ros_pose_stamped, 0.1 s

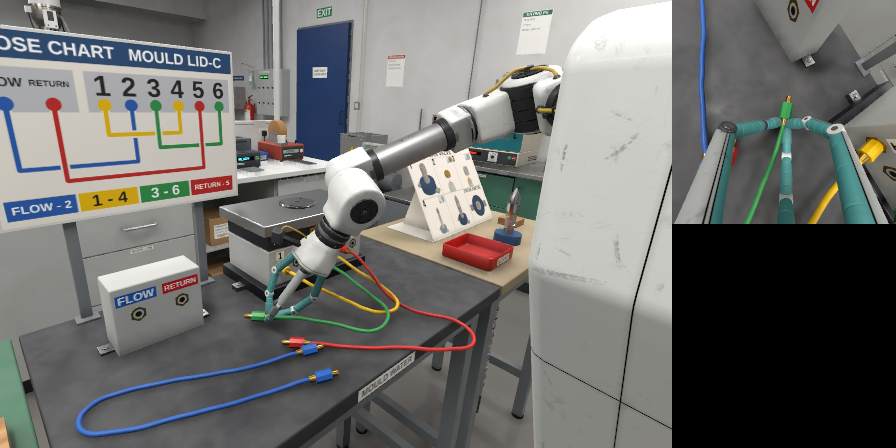R 576 -12 24, 40 35 -85, 66 -75 0, 6, tips 0 -10 200, 6 6 200, -5 8 200. Base. Camera -15 268 429, 77 -55 -32, -57 -82 4
pose: {position: {x: 0.5758, y: -0.0116, z: 0.0240}, orientation: {x: -0.901, y: -0.337, z: -0.257, w: 0.097}}
gripper: {position: 0.0060}
thumb: {thumb_x: 0.0000, thumb_y: -0.0105, thumb_z: 0.2003}
index: {index_x: 0.0061, index_y: 0.0058, index_z: 0.1998}
middle: {middle_x: -0.0049, middle_y: 0.0078, middle_z: 0.1996}
base: {forward: 0.0000, left: 0.0000, turn_left: 0.000}

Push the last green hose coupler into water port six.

pose: {position: {x: 0.5760, y: -0.0121, z: 0.0567}, orientation: {x: -0.900, y: -0.337, z: -0.257, w: 0.098}}
gripper: {position: 0.0024}
thumb: {thumb_x: 0.0000, thumb_y: 0.0056, thumb_z: 0.1944}
index: {index_x: 0.0045, index_y: -0.0083, index_z: 0.1972}
middle: {middle_x: -0.0051, middle_y: 0.0026, middle_z: 0.1988}
base: {forward: 0.0000, left: 0.0001, turn_left: 0.000}
